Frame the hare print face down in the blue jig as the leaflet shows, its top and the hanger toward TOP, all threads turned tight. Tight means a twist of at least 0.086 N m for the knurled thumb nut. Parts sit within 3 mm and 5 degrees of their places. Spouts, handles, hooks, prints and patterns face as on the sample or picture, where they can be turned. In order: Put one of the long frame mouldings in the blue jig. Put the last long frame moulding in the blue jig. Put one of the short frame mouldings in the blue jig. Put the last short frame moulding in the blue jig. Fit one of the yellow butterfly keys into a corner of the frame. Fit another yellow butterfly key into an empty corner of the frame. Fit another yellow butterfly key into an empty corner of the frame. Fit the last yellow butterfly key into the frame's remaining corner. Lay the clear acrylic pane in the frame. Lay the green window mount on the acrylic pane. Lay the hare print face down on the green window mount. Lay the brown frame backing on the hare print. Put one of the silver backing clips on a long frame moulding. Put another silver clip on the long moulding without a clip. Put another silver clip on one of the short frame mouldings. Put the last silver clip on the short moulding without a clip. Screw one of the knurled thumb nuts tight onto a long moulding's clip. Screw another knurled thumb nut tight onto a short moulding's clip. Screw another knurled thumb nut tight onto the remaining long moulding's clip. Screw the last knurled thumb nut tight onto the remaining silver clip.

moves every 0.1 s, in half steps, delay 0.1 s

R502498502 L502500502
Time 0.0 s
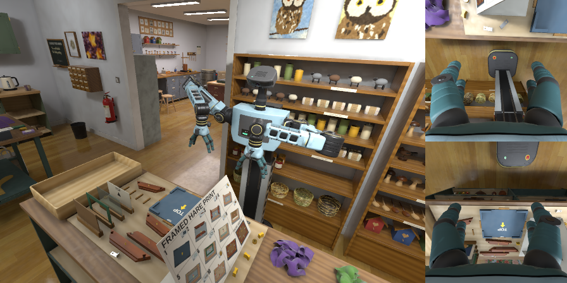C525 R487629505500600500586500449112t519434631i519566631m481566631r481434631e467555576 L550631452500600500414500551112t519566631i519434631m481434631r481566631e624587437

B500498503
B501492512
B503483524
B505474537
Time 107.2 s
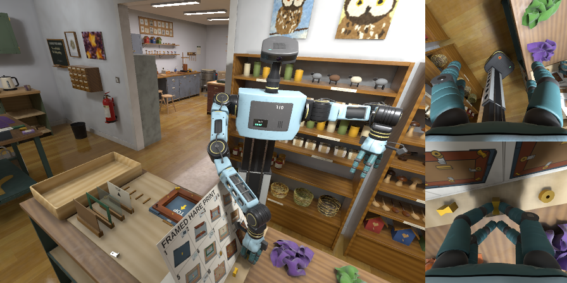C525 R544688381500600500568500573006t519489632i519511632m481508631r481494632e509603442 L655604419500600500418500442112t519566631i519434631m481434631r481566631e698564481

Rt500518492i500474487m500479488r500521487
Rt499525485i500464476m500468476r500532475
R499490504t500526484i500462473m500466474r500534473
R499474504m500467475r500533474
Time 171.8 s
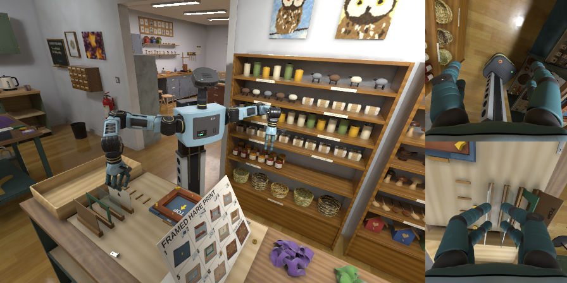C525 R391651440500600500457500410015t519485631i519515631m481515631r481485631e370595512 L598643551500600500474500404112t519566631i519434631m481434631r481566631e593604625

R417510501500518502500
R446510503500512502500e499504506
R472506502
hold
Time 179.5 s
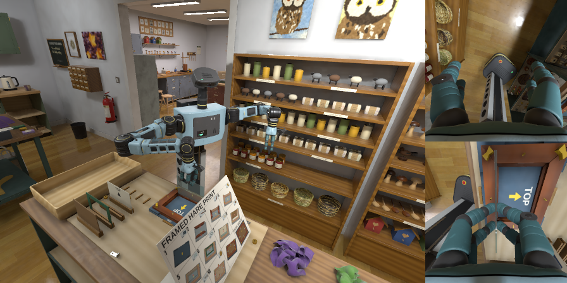C525 R474659462504600507448508415000t519494630i519506631m481506631r481493630e397611467 L598644551500600500474500404112t519566631i519434631m481434631r481566631e593604626

R480508472532500482500
R473510463537500477500
R472512457539500475500
R472516457539500475500
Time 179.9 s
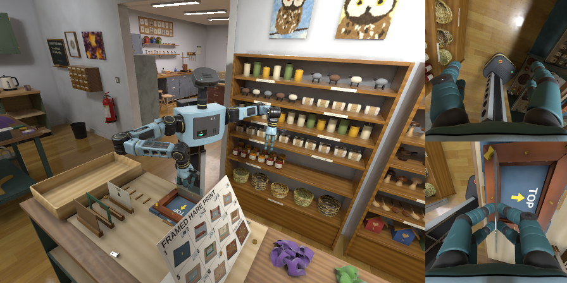C525 R472660458514596523449527418000t519494630i519506631m481506630r481493630e393610470 L598643551500600500474500404112t519566631i519434631m481434631r481566631e593604626

R474520459539500477500
R477520465535500477500
R480518472530500482500
R487512482518500487500
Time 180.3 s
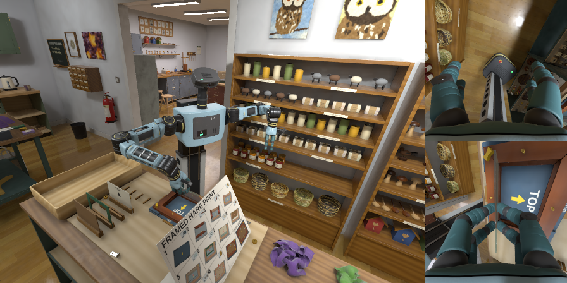C525 R468663452525588542454548426000t519494630i519506631m481506630r481493630e391610471 L598643551500600500474500404112t519566631i519434631m481434631r481566631e593604626

R493506493
hold
hold
hold
hold
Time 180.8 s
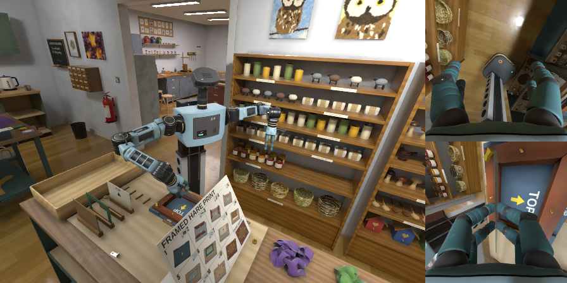C525 R467664450530582549457557430000t519494630i519506631m481506630r481493630e391611471 L598643551500600500474500404112t519566631i519434631m481434631r481566631e593604626

Rt500508496i500487493m500488494r500512494
R498502498t500501500i500500499m500499500r500500499
R495504493t500498500i500502500m500502500r500498500
R490508485t500496500i500504500m500504500r500496500
R485512478502500500500t500490500i500510500m500510500r500491500
R480518470504502497500t500490500i500511500m500511500r500491500
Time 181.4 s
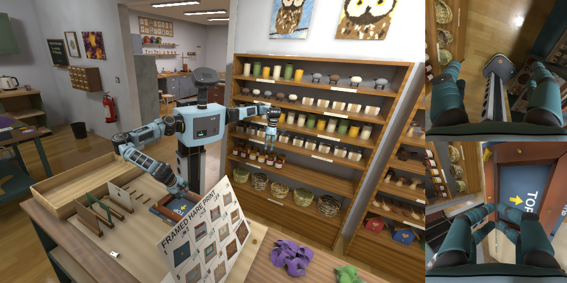C525 R466665449530582548457557430002t519491631i519509631m481509631r481491631e392611471 L598643551500600500474500404112t519566631i519434631m481434631r481566631e593604626

R477528467506500497500t500494500i500507500m500507500
R475538467507500495500
R478546471
R482550474502500500500
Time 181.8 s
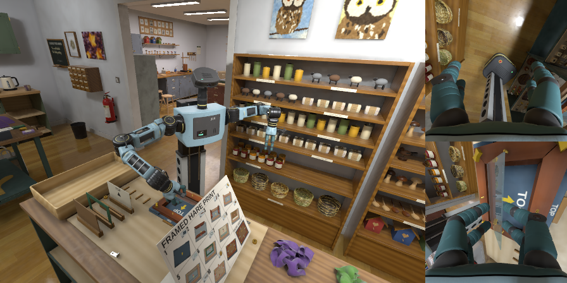C525 R463669443531580551458560432020t519482631i519518631m481518631r481482631e393613470 L598643551500600500474500404112t519566631i519434631m481434631r481566631e593604626

R487550482496500503500
R490546487494500503500
R490538489492500503500
R491530491
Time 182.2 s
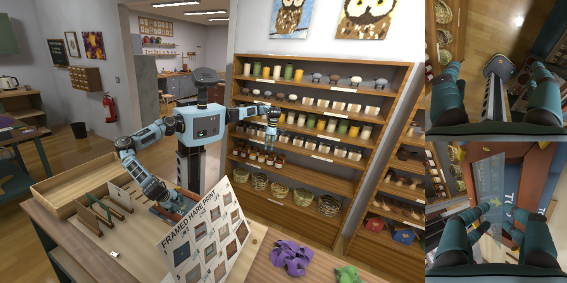C525 R460677439531580551458560432020t519482631i519518631m481518631r481482631e395616469 L598643551500600500474500404112t519566631i519434631m481434631r481566631e593604626

R491518491496502503500
R493510491
hold
R497500496498500500500
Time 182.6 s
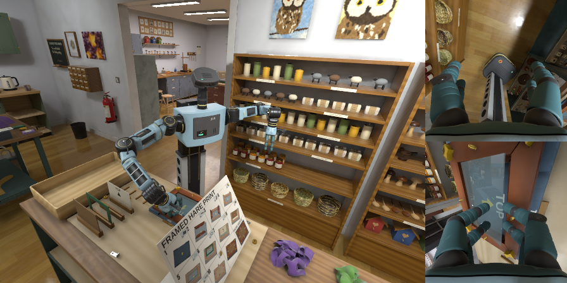C525 R459681438530581549457558431020t519482631i519518631m481518631r481482631e396617468 L598643551500600500474500404112t519566631i519434631m481434631r481566631e593604626

hold
hold
hold
R494484501t500502500i500497500m500497500r500503500
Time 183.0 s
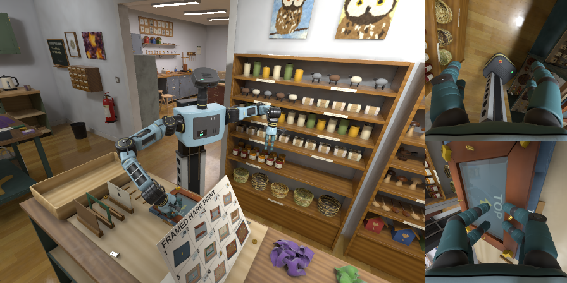C525 R459681437530582549457557430020t519482631i519518631m481518631r481482631e396617468 L598643551500600500474500404112t519566631i519434631m481434631r481566631e593604626

R484470498498500502500t500503499i500493498m500493498r500506499
R456456492493500505500t500502500i500498500m500498500r500502500
R426450488487500508500t500504499i500493498m500493498r500506498
R399444483481500511500t500498501i500501501m500501501r500499501
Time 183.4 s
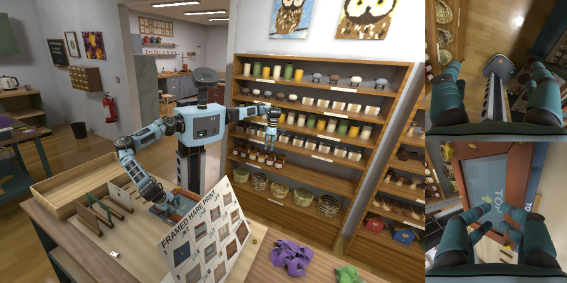C525 R455677436529583547456555429014t519485630i519514630m481514630r481485630e395615469 L598644551500600500474500404112t519566631i519434631m481434631r481566631e593604626

R382442480480500513500t500503499i500494498m500494498r500506498
R376440478478500515500t500499501i500503501m500503501r500498501
R374442481478498515500
R373444483478498515500
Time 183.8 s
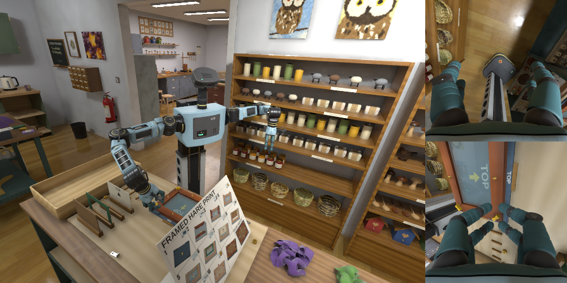C525 R436668432523590537452543424010t519486630i519512630m481512630r481488630e386608476 L598643551500600500474500404112t519566631i519434631m481434631r481566631e593604626

R371446485478498515500r500498501e459466554
R369448487478500515500
R367450490478500515500
R368454492478500515500
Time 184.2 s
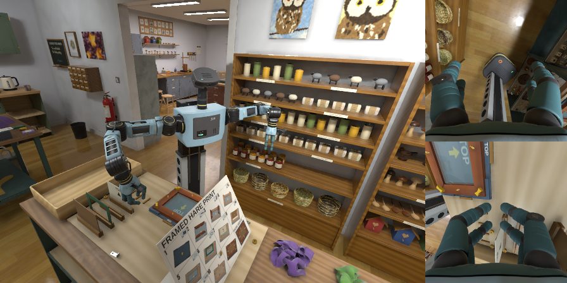C525 R415659429515596525450529419014t519485631i519515631m481515631r481485631e379601485 L598644551500600500474500404112t519566631i519434631m481434631r481566631e593604626

R366458494478500515500
R365466498478500515500
R363474500478500515500
R370484506480500513500
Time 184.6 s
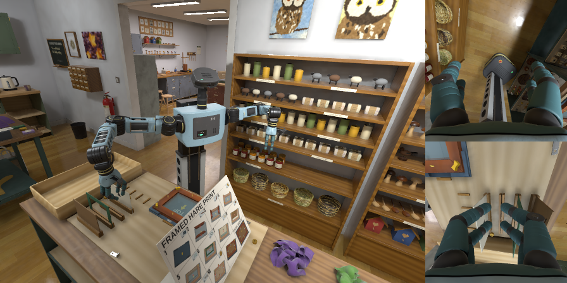C525 R393653428508599512448515416014t519485631i519515631m481515631r481485631e375596495 L598643551500600500474500404112t519566631i519434631m481434631r481566631e593604625

R380494506482500513500e486488548
R406504507485500510500
R432508503489500508500
R462506501
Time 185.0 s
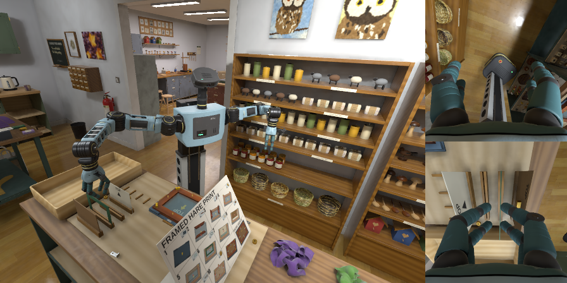C525 R374652428502600502447503415014t519485631i519515631m481515631r481485631e372594503 L598643551500600500474500404112t519566631i519434631m481434631r481566631e593604625

R484504502497500505500
hold
hold
R500498502
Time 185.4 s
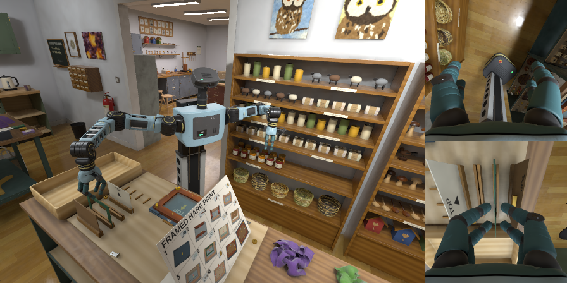C525 R371653428500600500447500415014t519485631i519515631m481515631r481485631e372593504 L598643551500600500474500404112t519566631i519434631m481434631r481566631e593604625

hold
R498506502
R495518505
R491534507
R489548510500500498500
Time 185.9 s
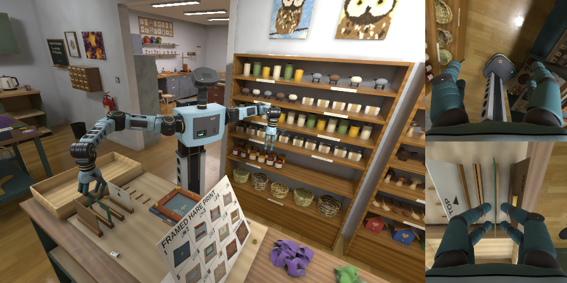C525 R370654428499600500447500415014t519485631i519515631m481515631r481485631e372593504 L598643551500600500474500404112t519566631i519434631m481434631r481566631e593604625

R491550509
R495544507
R499530504
R500516502
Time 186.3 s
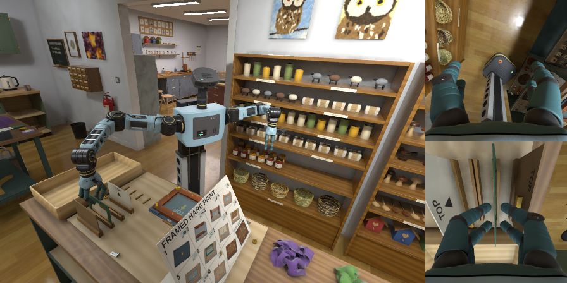C525 R369662429500600500447501415014t519485631i519515631m481515631r481485631e372594504 L598643551500600500474500404112t519566631i519434631m481434631r481566631e593604625

R500506502
hold
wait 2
Rt500505500i500496500m500496500r500505500
hold
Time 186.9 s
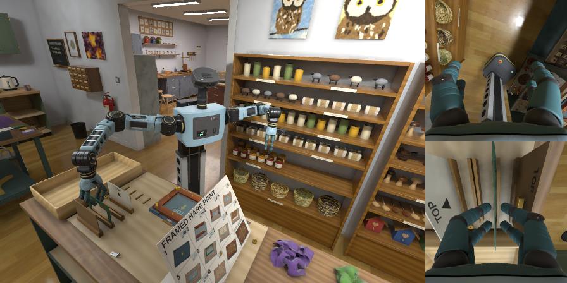C525 R369664429500600500447500415014t519485631i519515631m481515631r481485631e372594504 L598643551500600500474500404112t519566631i519434631m481434631r481566631e593604625

Rt500505500i500495500m500495500r500505500
Rt500505500i500495500m500495500r500505500
Rt500505500i500495500m500495500r500505500
Rt500505500i500495500m500495500r500505500
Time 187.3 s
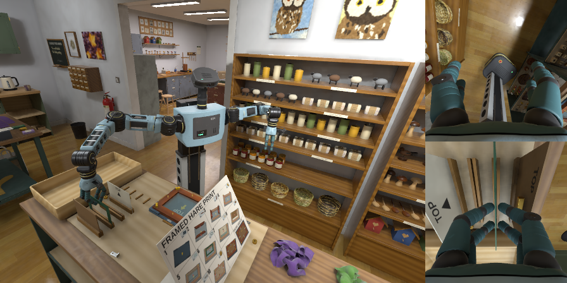C525 R369664429500600500447500415004t519491631i519510631m481510631r481490631e372594504 L598643551500600500474500404112t519566631i519434631m481434631r481566631e593604625

R500490502t500501500i500498500m500498500r500504500
R500474502t500506497i500491496m500491496r500509496
R502456498t500512493i500482490m500482490r500518490
R505438491t500517490i500475484m500475484r500524484
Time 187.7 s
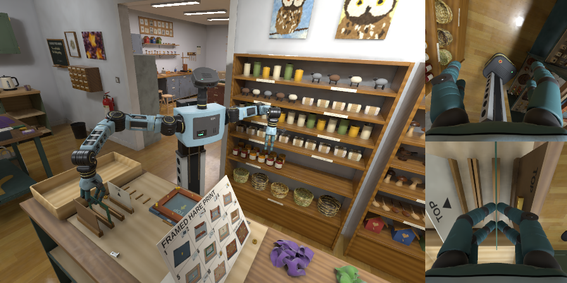C525 R369663429500600500447500415000t519493632i519508632m481508632r481493632e372594504 L598643551500600500474500404112t519566631i519434631m481434631r481566631e593604625

R521436475500498500500t500515491i500476485m500476485r500523485
R546444449500496500500i500477486r500522486e513516448
R578458435502494500500m500477486e519526435
R607470439502492500500t500515492
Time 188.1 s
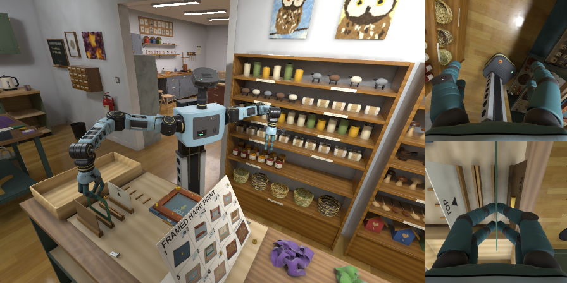C525 R371653426500600500448500415000t519495630i519507630m481507630r481494630e373594502 L598643551500600500474500404112t519566631i519434631m481434631r481566631e593604625

R626476459502492500500
R634480480502492500500
R639484497500492498500
R641486511502490498500
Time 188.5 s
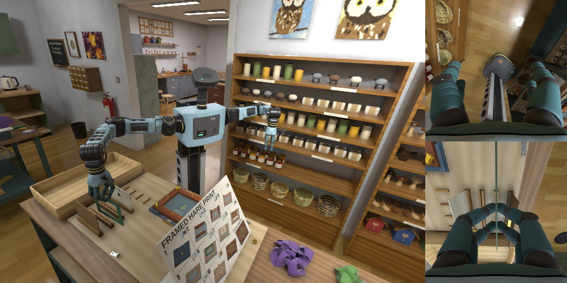C525 R387649417500600502451501413000t519495630i519507630m481507630r481494630e376598491 L598643550500600500474500404112t519566631i519434631m481434631r481566631e593604625

R640490519502490498500
R639492528502490498500
R638494534502492498500
R635496542502492498500
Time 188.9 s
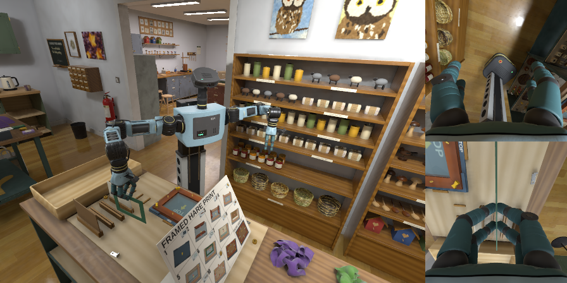C525 R413647419500600502457502410000t519495630i519507630m481507630r481494630e379600486 L598643551500600500474500404112t519566631i519434631m481434631r481566631e593604625

R634498550502492498500
R633498555502492498500
R629500561504492497500
R626502566504492497500
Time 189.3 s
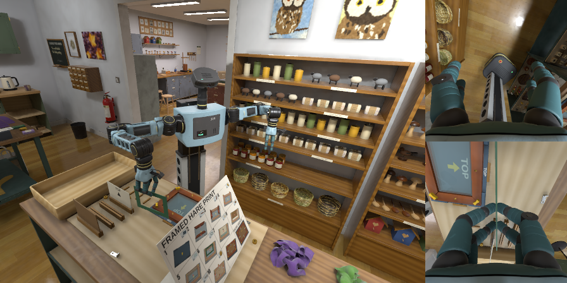C525 R435646426500600503461503408000t519495630i519507630m481507630r481494630e383603479 L598643551500600500474500404112t519566631i519434631m481434631r481566631e593604626

R621504574504492497500
R616506581502492498500
R603506589502492498500e541516462
R587508593504492497500t500514493i500477486
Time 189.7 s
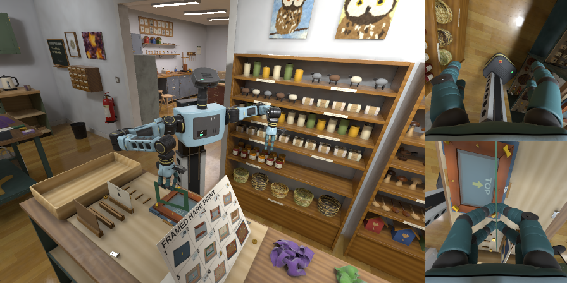C525 R453647435501600504464504407000t519495630i519507630m481507630r481494630e390608472 L598644551500600500474500404112t519566631i519434631m481434631r481566631e593604626

R564508588504492497500
R542508573
R523506549
R510504529502498498500
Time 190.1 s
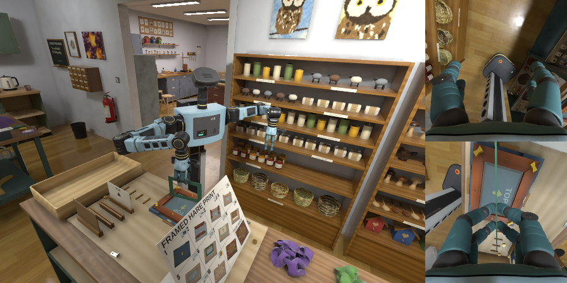C525 R468648451501600505469505405000t519494630i519507630m481507630r481494630e395609468 L598644551500600500474500404112t519566631i519434631m481434631r481566631e593604626

hold
R499500504
hold
hold
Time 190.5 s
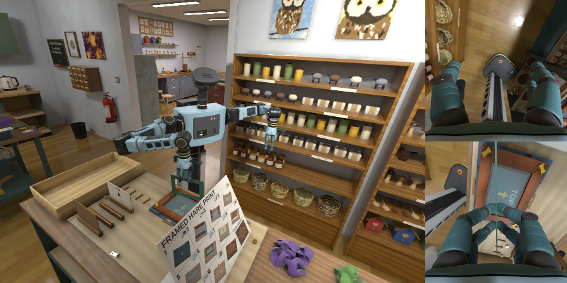C525 R470649454502600505470506405000t519494630i519507630m481507630r481494630e396610467 L598644551500600500474500404112t519566631i519434631m481434631r481566631e593604626

hold
hold
hold
R496500503
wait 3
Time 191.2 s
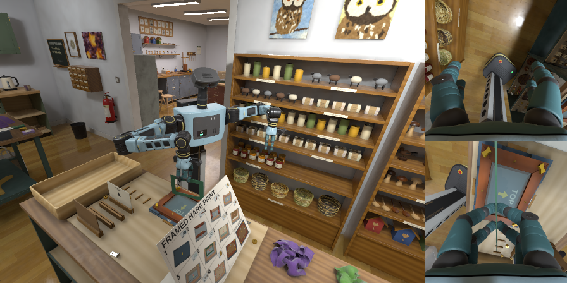C525 R469649454502600506470506405000t519494630i519507630m481507630r481494630e395610468 L598644551500600500474500404112t519566631i519434631m481434631r481566631e593604626

hold
R496512503
R492526503
R489538506
R489540506
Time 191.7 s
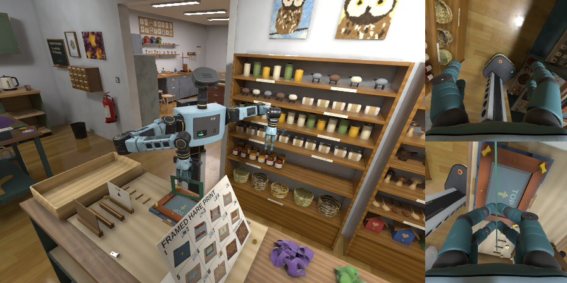C525 R469651454502600506470506405000t519494630i519507630m481507630r481494630e395610468 L598644551500600500474500404112t519566631i519434631m481434631r481566631e593604626

R491534505
R497526505
R499518504500502500500
R503512506500504500500
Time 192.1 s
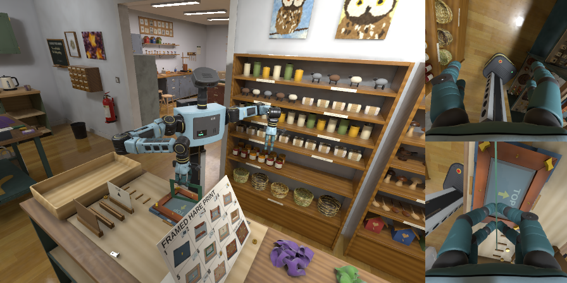C525 R468657455502600506470506405000t519494630i519507630m481507630r481494630e393610470 L598643551500600500474500404112t519566631i519434631m481434631r481566631e593604626

R506506513500512500500
R509502521500520500500
R514500528500530500500
R517498534500534500500
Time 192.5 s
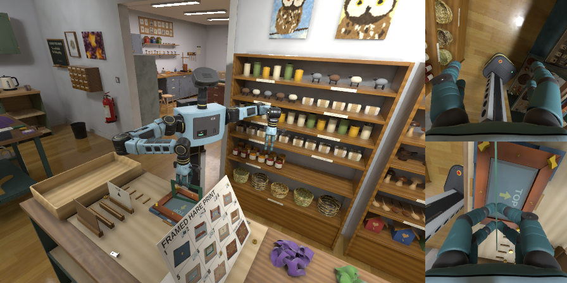C525 R469658457502600506465506407000t519494630i519507630m481507630r481494630e393611469 L598644551500600500474500404112t519566631i519434631m481434631r481566631e593604626

R519498536500530500500
R516498532502522498500
R511502521503512495500
R503504508509506493500
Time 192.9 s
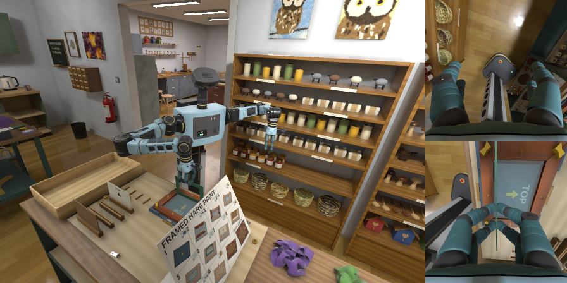C525 R472658462503600505449506414000t519494630i519507630m481507630r481494630e395612468 L598644551500600500474500404112t519566631i519434631m481434631r481566631e593604626

R490508489520502487500
R482508474530500482500
R475510461537500477500
R472512457539500475500
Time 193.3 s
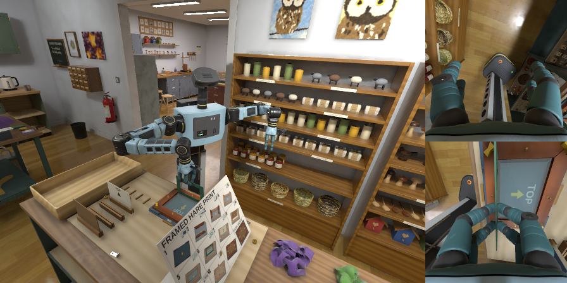C525 R472659462507599512448514416000t519494630i519506630m481506630r481494630e392611470 L598644551500600500474500404112t519566631i519434631m481434631r481566631e593604626

R470516456539500475500
R472518459539500475500
R475518463535500477500
R480516470530500480500
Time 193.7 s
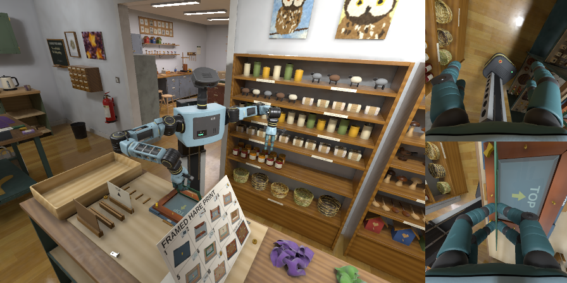C525 R467661455522591536452542423000t519494630i519506630m481506630r481494630e389610473 L598643551500600500474500404112t519566631i519434631m481434631r481566631e593604626

R487512482518500487500
R493506491509500493500
hold
hold
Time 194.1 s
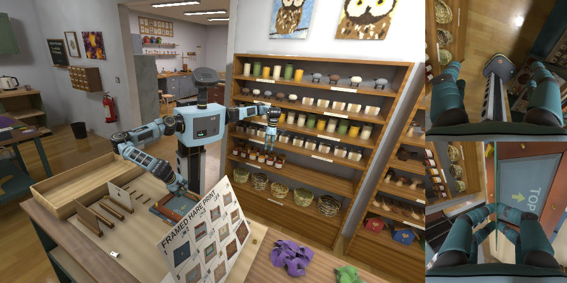C525 R465663451530582548457557430000t519494630i519506630m481506630r481494630e390611473 L598643551500600500474500404112t519566631i519434631m481434631r481566631e593604626

Rt500513494r500523486
hold
Rt500507497i500488494m500488494r500512494
R498500500t500500499i500501500m500500499r500500499
R495502497t500498500i500502500m500502500r500498500
R492506489t500496500i500504500m500504500r500496500
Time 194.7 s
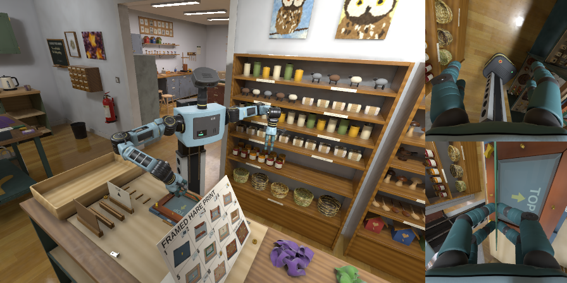C525 R465664451530582548457557430000t519493631i519507630m481507630r481493631e390611473 L598643551500600500474500404112t519566631i519434631m481434631r481566631e593604626

R487510480502500500500t500490500i500509500m500510500r500490500
R482516472504500499500t500490500i500510500m500510500r500490500
R479524466506500497500t500493500i500507500m500507500
R477536465507500495500
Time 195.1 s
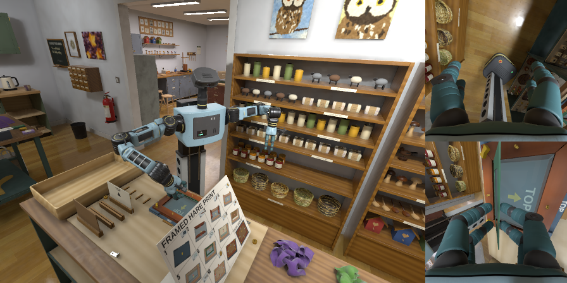C525 R463665448530582549457557430014t519485631i519515631m481515631r481485631e390612472 L598644551500600500474500404112t519566631i519434631m481434631r481566631e593604626

R477546467r500499500
R480552472
R485552480498500502500
R490548485494500503500
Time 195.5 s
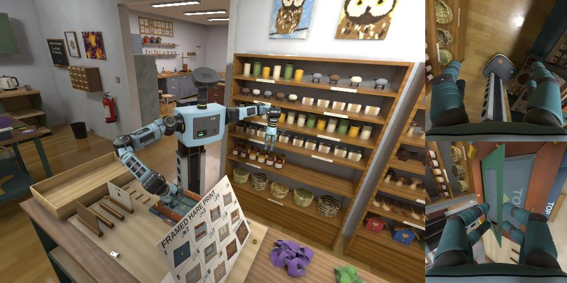C525 R460672442532579552458561433020t519482631i519518631m481518631r481482631e393615470 L598643551500600500474500404112t519566631i519434631m481434631r481566631e593604626

R490542489492500503500
R493534491494500503500
R493526491494500503500
R492514489
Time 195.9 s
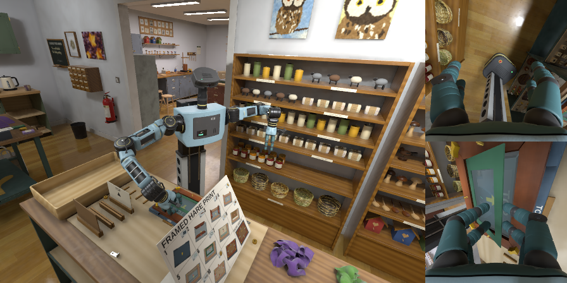C525 R458679440531581550457559431020t519482631i519518631m481518631r481482631e394617470 L598643551500600500474500404112t519566631i519434631m481434631r481566631e593604626

R493506491
hold
hold
hold
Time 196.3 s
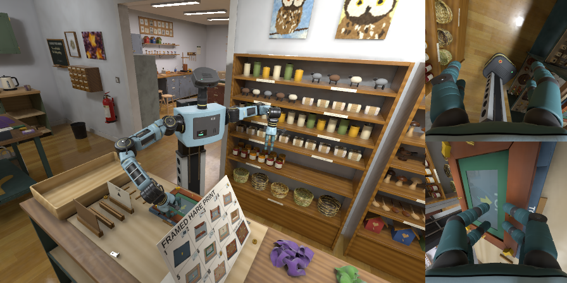C525 R457681438530582549457557430020t519482631i519518631m481518631r481482631e395618469 L598644551500600500474500404112t519566631i519434631m481434631r481566631e593604626

R495484505502506500500t500503500i500497500m500497500r500502500
R489468508504516499500t500503499i500494498m500494498r500506498
R474454514508538497500t500502500i500498500m500498500r500502500
R461450522509560495500t500504499i500493498m500494498r500507498
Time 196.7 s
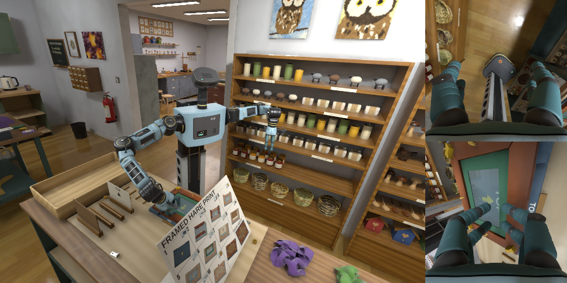C525 R457679438533581548454558433015t519484630i519515630m481515630r481485630e394617470 L598644551500600500474500404112t519566631i519434631m481434631r481566631e593604626

R447448529514576496500t500498501i500502501m500502501r500498501
R442448530518584496500t500504499i500494498m500494498r500507498e425406589
R438450531520588497500t500499501i500503502m500502502r500497502e438406595
R437452529522588499500r500498501
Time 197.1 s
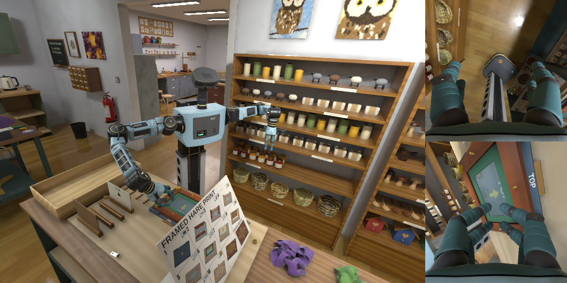C525 R449670442552578536433563461010t519486630i519512629m481512629r481488630e382604481 L598643551500600500474500404112t519566631i519434631m481434631r481566631e593604626

R435456527522588501500
R433456525523588503500
R431460524523586505500i500501500m500501500r500499500
R431462524525586505500
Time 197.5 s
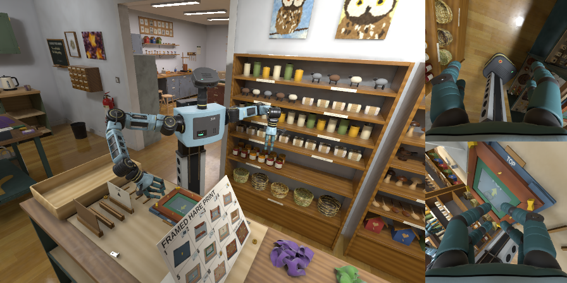C525 R439663446564575515424564506014t519485631i519515631m481515631r481485631e375590498 L598643551500600500474500404112t519566631i519434631m481434631r481566631e593604625

R430464522525584507500
R430466520526584511500
R428468518528584512500
R427472516528584514500
